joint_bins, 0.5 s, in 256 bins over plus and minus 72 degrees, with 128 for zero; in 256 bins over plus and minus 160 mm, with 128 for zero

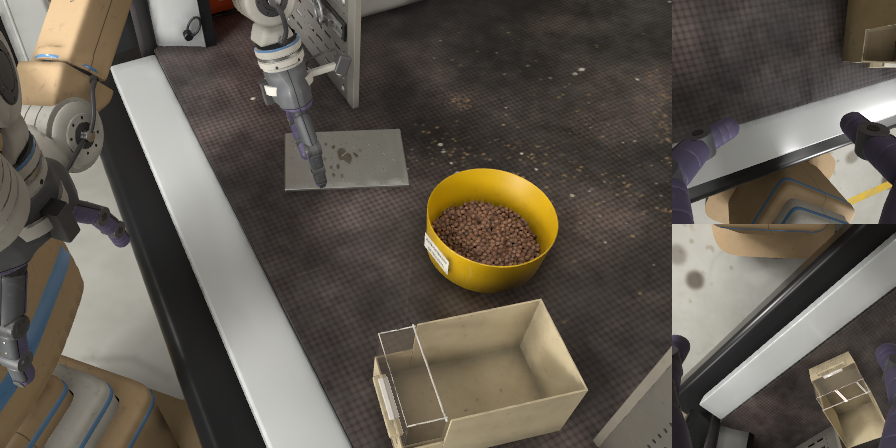R joints 163 -18 -121 53 63 107 -148, 279 49 424, 0 0 -100, 0 100 0, 126, tips 0 -74 146, 0 74 147. L joints 24 122 9 121 -67 36 -98, 353 426 261, 29 -17 -94, 56 -77 31, 71, tips 0 48 146, 0 -40 147. Torso joints 194. Camera 597 -159 888, -21 60 -77, 94 33 -1

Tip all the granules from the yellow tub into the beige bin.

128 128 128 128 128 128 128 255 128 128 128 128 128 128 141 99 111 116 132 106 156 92 128 121 127 128 136 126 128
